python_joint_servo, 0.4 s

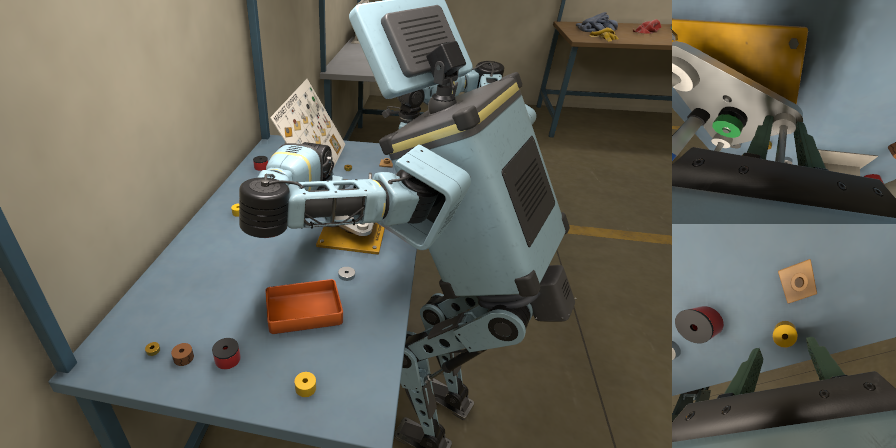R joints 143 71 -110 136 96 -86 45, 362 -298 76, -1 0 -100, 31 -95 0, 62. L joints 136 60 -106 138 -85 61 -1, 371 160 80, 8 -37 -92, 98 22 -1, 31. Torso joints 370. Base. Camera -302 1062 774, 48 -67 -56, -82 -58 -1
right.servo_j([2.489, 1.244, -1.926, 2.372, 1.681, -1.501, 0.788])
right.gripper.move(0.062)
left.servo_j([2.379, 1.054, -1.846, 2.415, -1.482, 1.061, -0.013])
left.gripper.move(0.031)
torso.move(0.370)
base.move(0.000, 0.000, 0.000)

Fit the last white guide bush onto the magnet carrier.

left.gripper.move(0.043)
